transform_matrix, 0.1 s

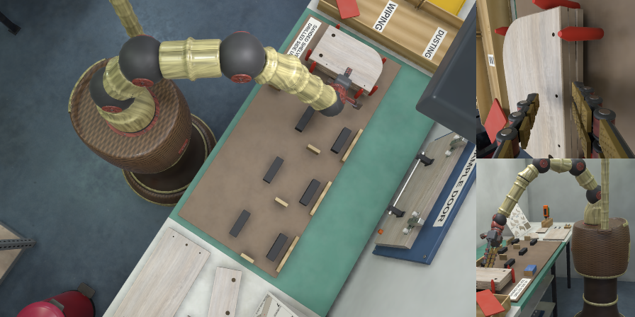R 599 506 101, 3 71 -71, -3 -71 -71, 42. Base. Camera 534 -159 1417, -9 16 -98, 87 49 0
matrix: 0.999 -0.034 0.032 0.599 -0.046 -0.707 0.705 0.506 -0.001 -0.706 -0.708 0.101; gripper: 0.042
base: 0.000 0.000 0.000

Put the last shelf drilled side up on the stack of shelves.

matrix: 0.999 -0.034 0.030 0.592 -0.045 -0.708 0.705 0.482 -0.002 -0.705 -0.709 0.131
